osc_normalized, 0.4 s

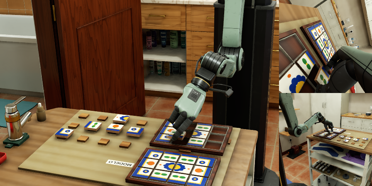R 632 -69 53, 8 -47 -88, 100 6 5, 29, tips 20 22 149, 19 87 150, 8 54 75, -13 52 68. Camera 1950 375 790, -84 -37 -39, -38 92 -5

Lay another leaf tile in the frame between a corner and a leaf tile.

[-0.003, 0.068, -0.020, 0.006, 0.003, -0.008, 0.77, 0.000, 0.000, 0.000, 0.000, 0.000, 0.000, 0.000, 0.000, 0.000, 0.000, 0.000, 0.000]
